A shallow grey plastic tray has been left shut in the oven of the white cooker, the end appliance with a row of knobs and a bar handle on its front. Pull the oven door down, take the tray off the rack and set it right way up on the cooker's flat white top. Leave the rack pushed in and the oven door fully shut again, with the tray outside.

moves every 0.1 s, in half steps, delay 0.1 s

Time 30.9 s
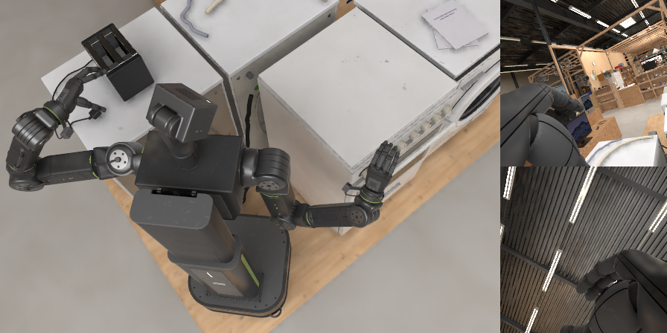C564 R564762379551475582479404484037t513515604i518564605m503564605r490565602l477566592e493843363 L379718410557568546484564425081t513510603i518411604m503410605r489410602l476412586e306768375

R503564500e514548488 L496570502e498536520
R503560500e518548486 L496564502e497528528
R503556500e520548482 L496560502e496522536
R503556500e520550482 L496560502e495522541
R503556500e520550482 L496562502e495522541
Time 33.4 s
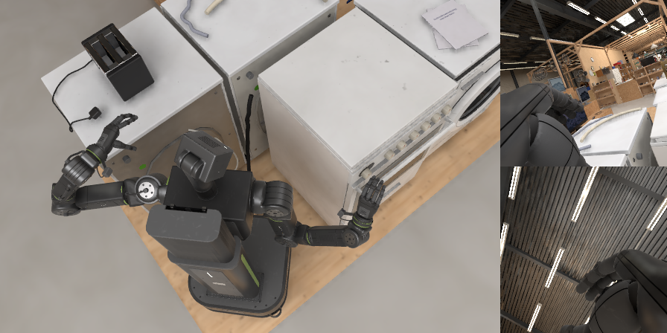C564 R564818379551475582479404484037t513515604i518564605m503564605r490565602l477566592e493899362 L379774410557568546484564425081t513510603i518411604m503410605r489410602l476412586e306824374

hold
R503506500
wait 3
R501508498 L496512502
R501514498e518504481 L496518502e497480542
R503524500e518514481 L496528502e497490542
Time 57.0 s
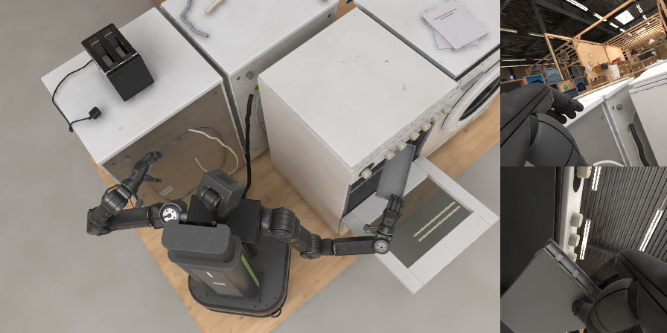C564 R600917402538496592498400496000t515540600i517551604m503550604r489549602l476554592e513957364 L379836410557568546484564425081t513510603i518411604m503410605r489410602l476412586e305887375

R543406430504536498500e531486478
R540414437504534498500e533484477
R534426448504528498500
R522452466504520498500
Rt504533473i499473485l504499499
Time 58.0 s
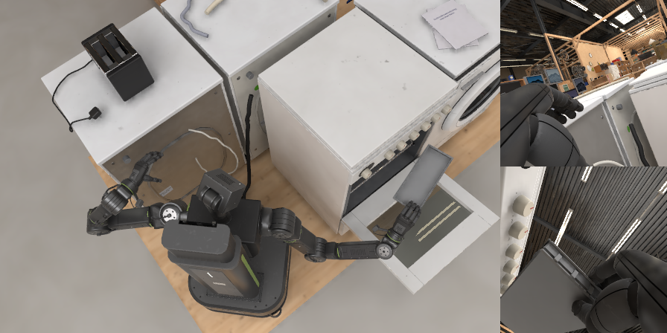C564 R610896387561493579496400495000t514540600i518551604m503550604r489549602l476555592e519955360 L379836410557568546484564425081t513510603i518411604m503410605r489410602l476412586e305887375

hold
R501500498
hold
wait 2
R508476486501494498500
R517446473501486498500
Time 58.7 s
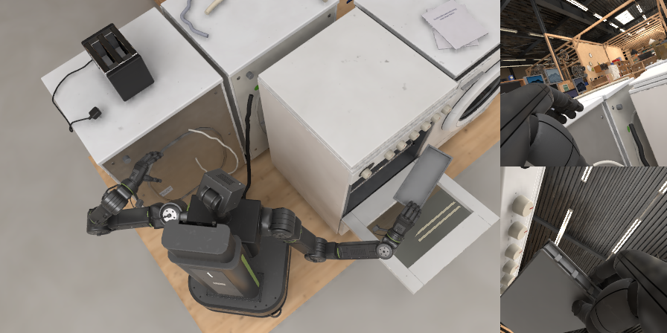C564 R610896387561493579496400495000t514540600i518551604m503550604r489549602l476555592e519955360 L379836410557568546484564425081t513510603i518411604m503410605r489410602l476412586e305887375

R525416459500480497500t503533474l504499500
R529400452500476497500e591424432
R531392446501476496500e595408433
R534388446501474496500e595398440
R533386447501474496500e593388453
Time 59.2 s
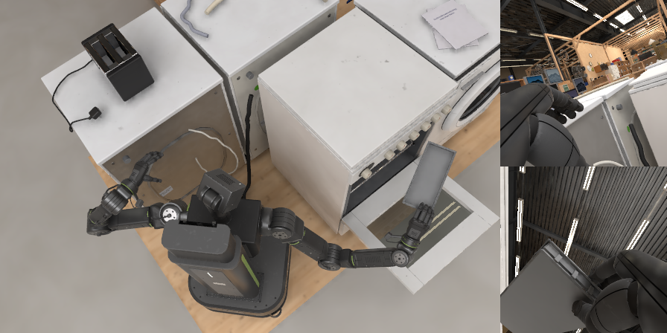C564 R616874376545493589494400495000t514540600i518550604m503550604r489550603l477555592e536940347 L379836409557568546484564425081t513510603i518411604m503410605r489410602l476412586e305887375

R529384452498474496500
R522380459498472496500
R513378472498472496500
R496380499498470496500
R477388525498470496500
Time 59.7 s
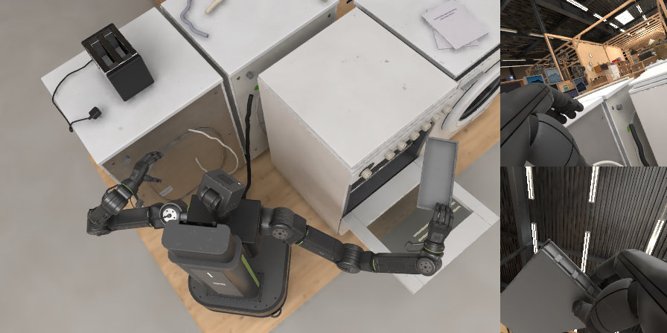C564 R620850368527494596493400496000t514540600i518550604m503550604r489550603l477555592e550920342 L379836409557568546484564425081t513510603i518411604m503410605r489410602l476412586e305887375

R457404553497472498500e531424508
R444422571497476498500
R434444585497480498500
R429458592500482497500
R424470596500484497500
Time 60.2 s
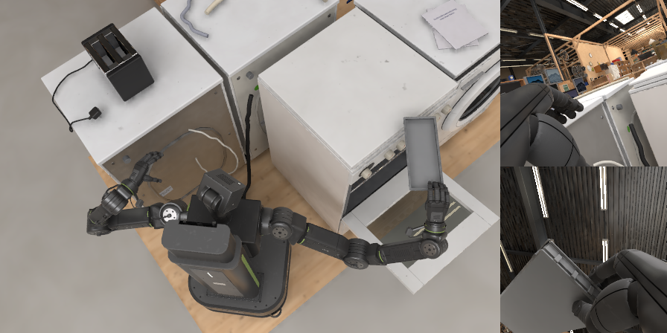C564 R609832382507498600491400499000t514540600i518550604m503550604r489550603l477555592e556908343 L379836409557568546484564425081t513510603i518411604m503410605r489410602l476412586e305887375

R425478599498486499500
R423480600498486499500e507486507
R423482600498486499500
R423486600497488498500
R427492595497488498500
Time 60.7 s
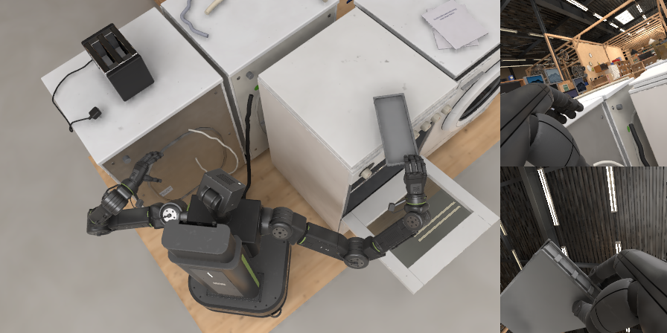C564 R590826406495501600490400500000t514540600i518550604m503550604r489550603l477555592e555911345 L379836410557568546484564425081t513510603i518411604m503410605r489410602l476412586e305887375

R443506577494490498500
R459520554491494499500
R475536531491498499500
R486542517490500497500e501488488
R493540510491500499500
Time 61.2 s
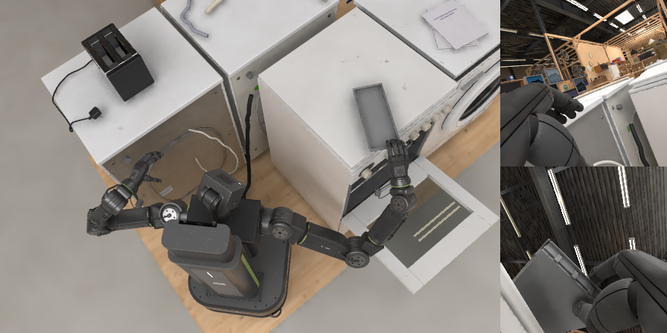C564 R582829418491507599489401506000t514540600i518550604m503550604r489550603l477555592e555911345 L379836410557568546484564425081t513510603i518411604m503410605r489410602l476412586e305887375

R495534507490500500500t502526482i498479489m500491495r501496499l502499499
R498524503t500510495i499492497m500497498r500499500l501500500
Rt500499500i499500500m500501500r500501500l500501500
Ri500501500r500502500l500502501
Rt499499500i500501500m500502500r500502500l500503500
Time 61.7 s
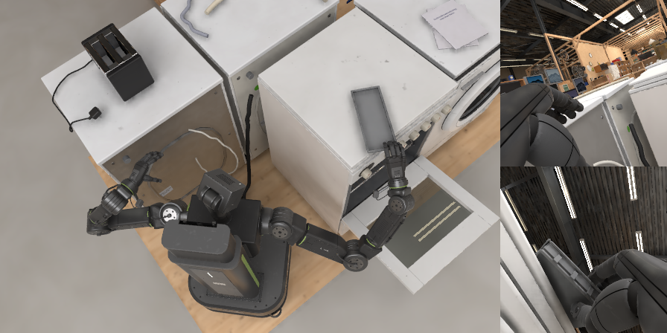C564 R581835419491512599489401511001t514538601i518552605m503551604r490550603l475555592e554913342 L379836410557568546484564425081t513510603i518411604m503410605r489410602l476412586e305887375

Rt499499500i500502500m500502500r500503500l500504500
Rt499492501i500506500m500506500r500507500l502507500
Rt499484502i500508500m500508501r500509500l500509500
Rt499481502m500505501l501505500
Rt499487502i500502501l501501499
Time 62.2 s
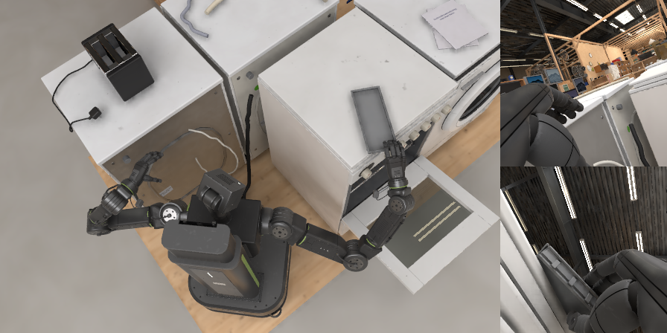C564 R581835419491512599489401511021t513525603i518559605m503559605r490559603l476564592e554913343 L379836410557568546484564425081t513510603i518411604m503410605r489410602l476412586e305887375

Rt500496501m500501500r500501499l501498499
hold
Rl500499500
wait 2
R503502482497498500500
R504498464494498501500
R506490447490496500500
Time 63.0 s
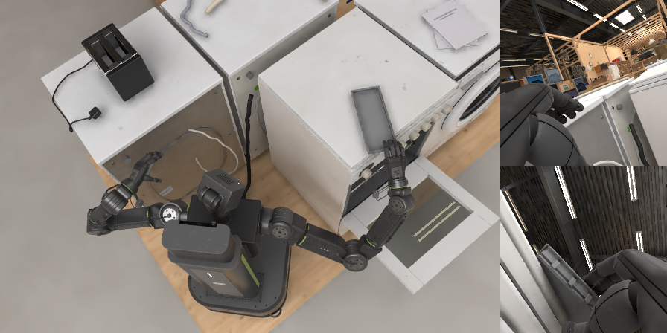C564 R581835418490512599489401511029t513518604i518560606m503560605r490561602l477563592e554913342 L379836410557568546484564425081t513510603i518411604m503410605r489410602l476412586e305887375

R506480447486496502500
R507466463478492504500
R502456484470490503500
R496466502467488506500
R492484514467490506500e527416527
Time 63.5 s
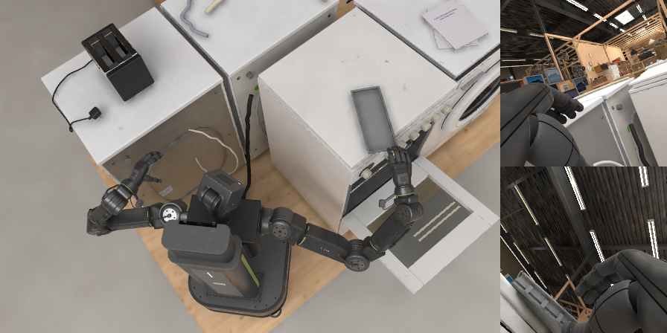C564 R582830409485525596490403523029t513518604i518560606m503560605r490561602l477562592e556906342 L379836409557568546484564425081t513510603i518411604m503410605r489410602l476412586e305887375

R490500525477494505500
R489504536
R486504547
R485504556498500499500
R483504562
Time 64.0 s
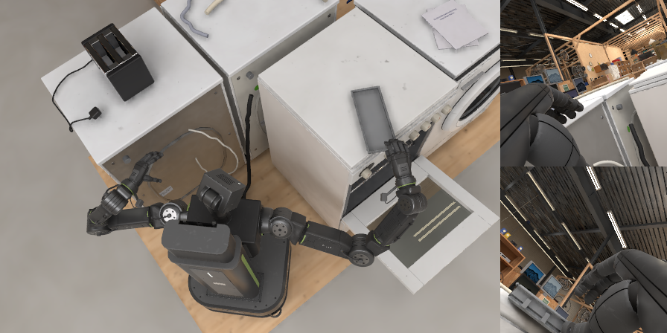C564 R580828415480539590492408538030t513518604i518560606m503560605r490561602l477562592e559898344 L379836409557568546484564425081t513510603i518411604m503410605r489410602l476412586e305887375

R483504564
R483504564
R482504563
R482504563
R483504562
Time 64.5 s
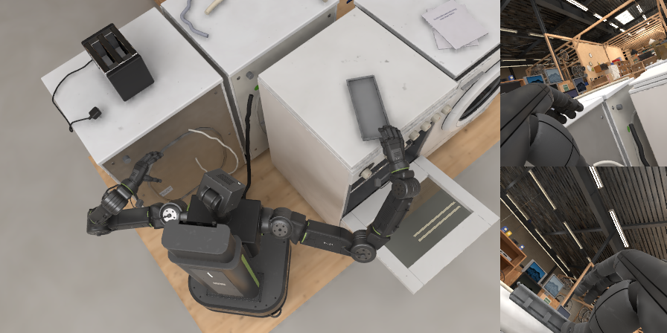C564 R576828428480539590492408538030t513518604i518560606m503560605r490561602l477562592e560895347 L379836410557568546484564425081t513510603i518411604m503410605r489410602l476412586e305887375

R486502554
R487502545t500501501
R493504527
R495504514
hold
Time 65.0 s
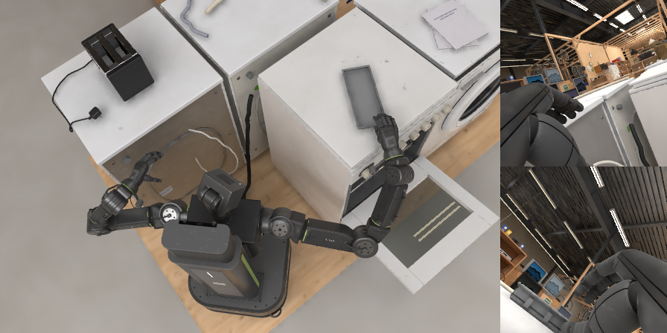C564 R574828439480539590492408538029t513518605i518560606m503560605r490561602l477562592e561892350 L379836410557568546484564425081t513510603i518411604m503410605r489410602l476412586e305887375

hold
Rt499500499
R500502500
hold
R506498485t500496500i500504500m500504501r500504500l500504500
R515492454m500504500
R524494421502502501500
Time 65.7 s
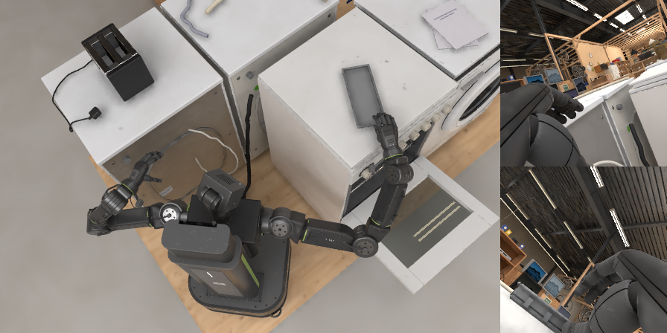C564 R574828439480539590492408538030t512518604i518561606m503561605r490562602l477563592e561892350 L379836410557568546484564425081t513510603i518411604m503410605r489410602l476412586e305887375

R528504395504506505500
R525528385505510511500
R515556386507516517500e471560445
R505580393508522523500
R499592398509524526500
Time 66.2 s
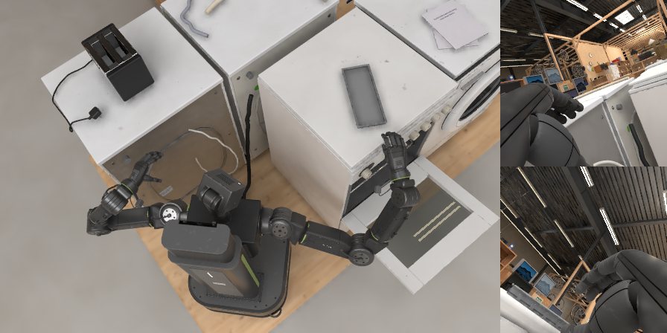C564 R579831418483535592499407536036t512516604i518564606m503564605r490565602l477566592e557902343 L379836410557568546484564425081t513510603i518411604m503410605r489410602l476412586e305887375

R495596400510524527500
R495598400510524527500e421580439
R495600400510524527500e413574443
R497600402510524527500e408566449
R497600402510524527500
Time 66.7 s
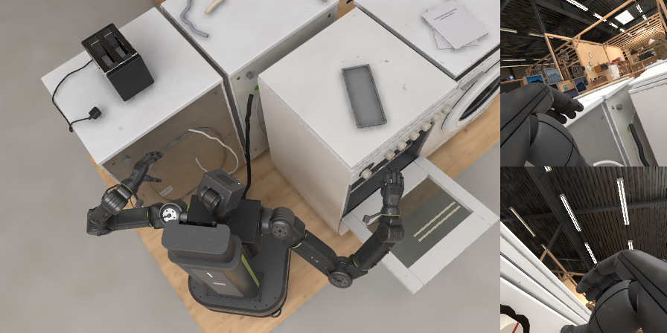C564 R579850396495525597524406526036t512515604i518564606m503564605r490565602l477566592e539926328 L379836409557568546484564425081t513510603i518411604m503410605r489410602l476412586e305887375

R497600402510524527500
R497600402510524527500
R498600403510524527500
R501602405510524527500
R503604406513524527500
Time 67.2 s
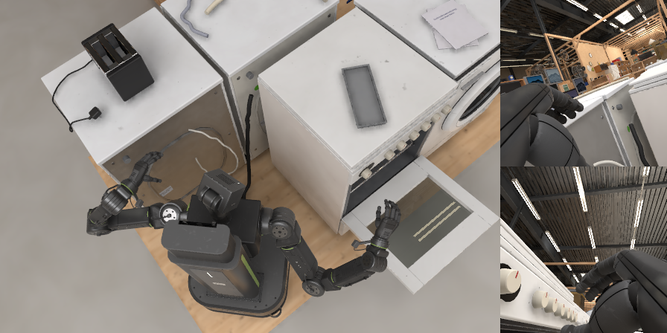C564 R578873373511516598548413509036t512515604i518564606m503564605r490565602l477566592e510945325 L379836409557568546484564425081t513510603i518411604m503410605r489410602l476412586e305887375

R505606410513526527500e417524499
R507608411516526526500e423520504
R510610414516526526500
R512610418517526524500
R515612420519526526500
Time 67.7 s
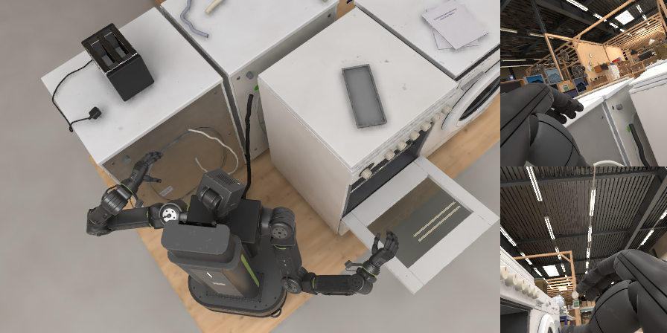C564 R580893355526509596563423490036t512515604i518564606m503564605r490565602l477566592e494952329 L379836409557568546484564425081t513510603i518411604m503410605r489410602l476412586e305887375

R519614425520528524500
R524618429521528522500e485522546
R527620435524528522500e505526565
R531622439525528520500e514524567
R534622446528530520500
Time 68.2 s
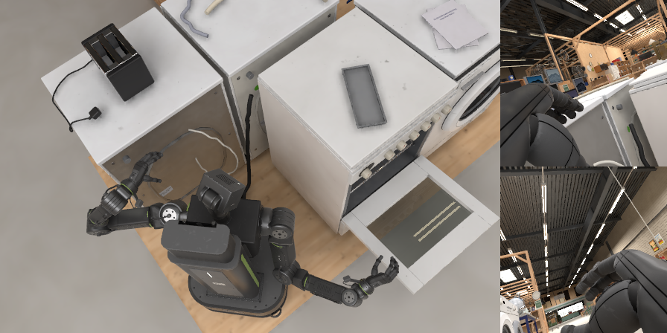C564 R584917338544500590571438465036t512515604i518564606m503564605r490565602l477566592e487957341 L379836409557568546484564425081t513510603i518411604m503410605r489410602l476412586e305887375

R539624449529530518500
R543624454529530518500
R546626459530530517500
R548626463530532517500
R550626464531532515500
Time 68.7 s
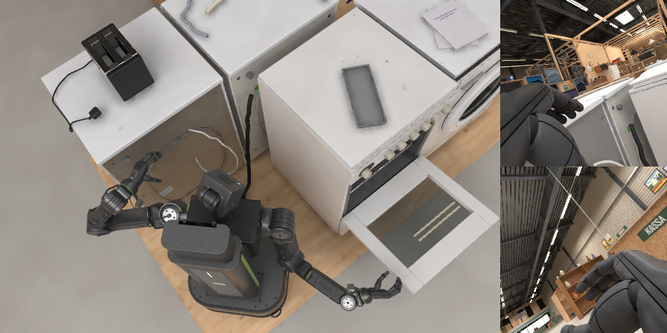C564 R593943327563488577567459438036t512515604i518564606m503564605r490565602l477566592e493961353 L379836409557568546484564425081t513510603i518411604m503410605r489410602l476412586e305887375

R550624464531532515500
R550626464530532517500e551492514
R550628467530530517500e557488506
R554612482527526514500
R565582509517518510500
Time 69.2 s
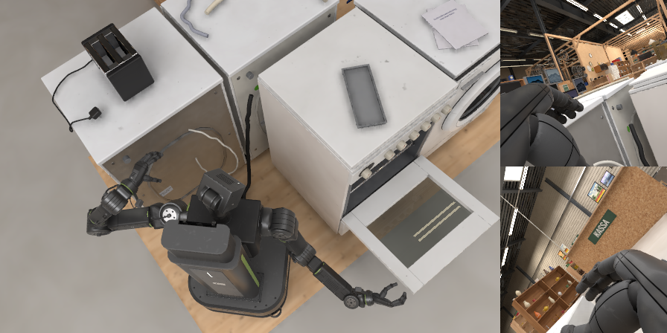C564 R603969319580479556553482417036t512515604i518564606m503564605r490565602l477566592e506959358 L379836409557568546484564425081t513510603i518411604m503410605r489410602l476412586e305887375

R572548530510510507500
R575524539
R569510537t500506500i500494500m500496500r500495500l500494500
R561506531
R546506521t500505500i500494500m500496500r500495500l500494500
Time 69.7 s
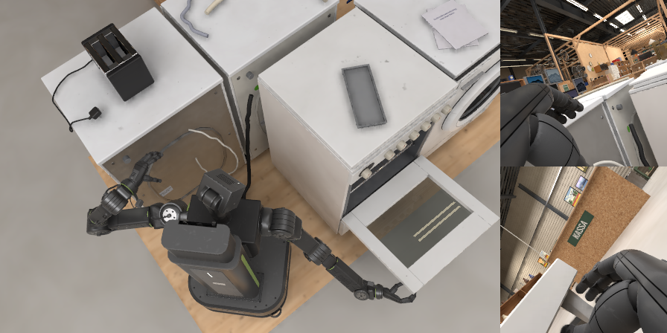C564 R617979324586478547546492412034t512516605i518563606m503563605r490564602l477565592e521953358 L379836409557568546484564425081t513510603i518411604m503410605r489410602l476412586e305887375

R527508510499500502500t500504500i500494500m500496501r500496500l500495500
Rt500504500i500494500m500496500r500496500l500495500
Rt500504500i500493500m500495500r500496500l500495500
Rt500504500i500493500m500494500r500496500l500495500
Rt500504500i500493500m500495500r500496500l501495500
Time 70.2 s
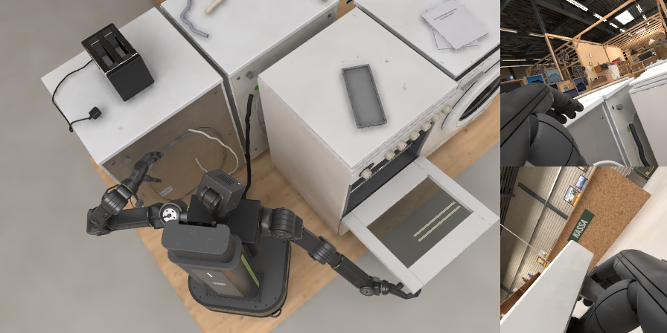C564 R623978327586479547546492412018t512524605i518552606m503556605r490556602l476556592e525951358 L379836409557568546484564425081t513510603i518411604m503410605r489410602l476412586e305887375

Rt500505500i500493500m500495500r500496500l501495500
Rt500505500i499498499m500495500r500501500l500495500
Rt500505500i499498498m500495500l500495500
R504514501t500505500m500494500l500495500
R504510501t500505500m500496500
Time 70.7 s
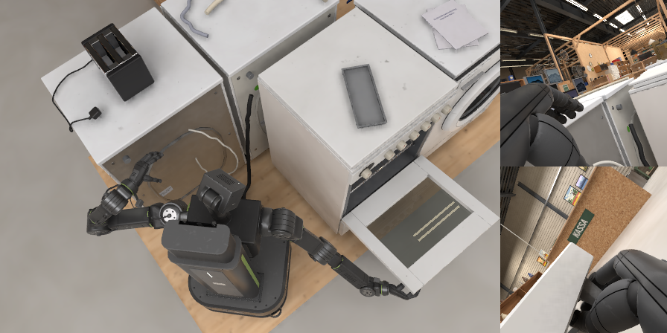C564 R623978327586479547546492412006t513531605i518551608m503548606r489555602l477548592e525951357 L379836409557568546484564425081t513510603i518411604m503410605r489410602l476412586e305887375

R506494499495500497500t500503500i500497499m500498499l500497500
R505474496491500491500t501513494i500490497m501496497r500498500l500497500
R504446498485500487500t504528483i499481492m501492495r500496499
R502416501481500482500t507537469i498473485m501488493r501494498
R497392508477500476500t508536469i499472483r501494498
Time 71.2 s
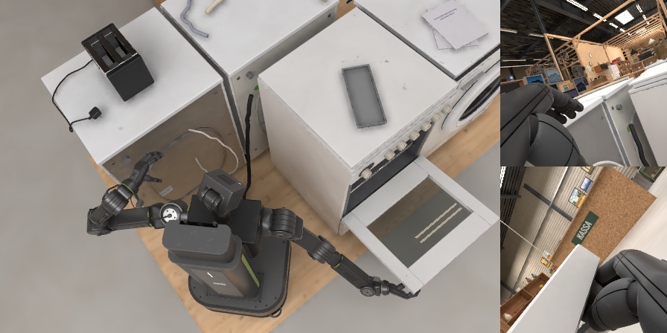C564 R623974327585478548546487412000t513540602i517546605m504543604r489553602l474543592e524952360 L380836409557568546484564425081t513510603i518411604m503410605r489410602l476412586e305887375

R493374513474500474500t508533472i499472483l504498499
R489368519473498473500t508531474
R483370524471498472500
R478374531471496472500t509532473l504498500e474510519
R473376535471496472500r500496499e476510513
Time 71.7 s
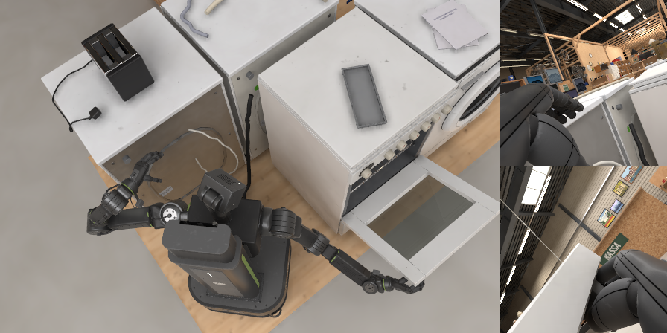C564 R620949331582474552542464417000t512543600i517544605m503540603r490551601l474542592e518955369 L379836409557568546484564425081t513510603i518411604m503410605r489410602l476412586e305887375

R469378539473496473500e477508511
R466382544473496473500e480506510
R461386551471494472500t509532474r500496499e484506508
R458390556471494472500i498474484r500496499e485506504
R454394558471494472500
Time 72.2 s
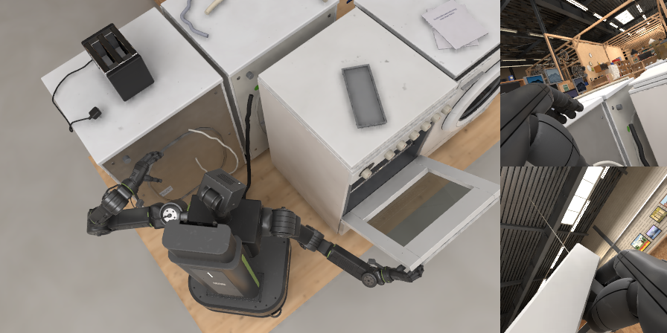C564 R613924340576472558533440427000t512543600i517543604m503540603r490551601l474542592e513957373 L380836409557568546484564425081t513510603i518411604m503410605r489410602l476412586e305887375

R450400563473494473500r500495499
R445406566471494475500m501492495l503498499
R443410570470494473500
R439416575470494473500r501495498
R437422578470494473500i498476485m499491495l502500500
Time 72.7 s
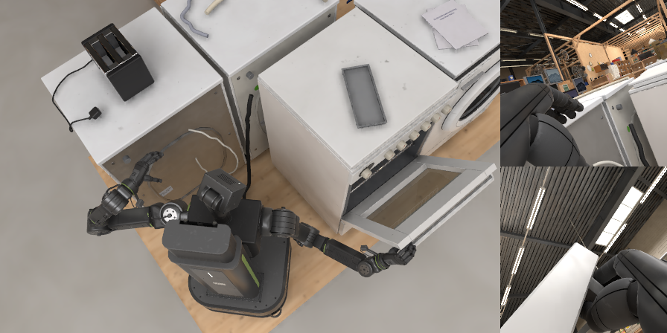C564 R603903355570471565521421442000t513542601i518542604m505540603r489549602l474541592e509958377 L380836409557568546484564425081t513510603i518411604m503410605r489410602l476412586e305887375

R435428581470494476500
R431434583470494476500
R428442586470494476500
R427448588470492476500
R426454590470492476500
